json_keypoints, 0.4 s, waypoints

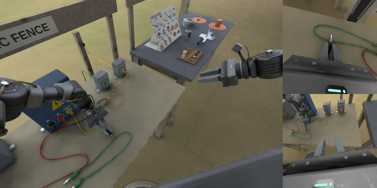R 461 -373 299, 50 65 -57, 79 -61 -1, 30. L 446 77 36, -63 -45 -63, -58 82 0, 12. Base. Camera 125 -20 681, 62 -16 -77, -25 -97 0
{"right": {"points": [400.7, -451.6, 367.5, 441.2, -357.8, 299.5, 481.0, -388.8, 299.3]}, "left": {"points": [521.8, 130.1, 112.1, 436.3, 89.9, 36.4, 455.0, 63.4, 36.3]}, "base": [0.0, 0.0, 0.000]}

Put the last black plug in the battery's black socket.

{"right": {"points": [400.7, -450.8, 367.4, 441.2, -357.1, 299.4, 481.0, -388.1, 299.1]}, "left": {"points": [506.3, 157.0, 137.6, 442.0, 88.7, 62.1, 458.4, 76.4, 62.1]}, "base": [0.0, 0.0, -0.001]}
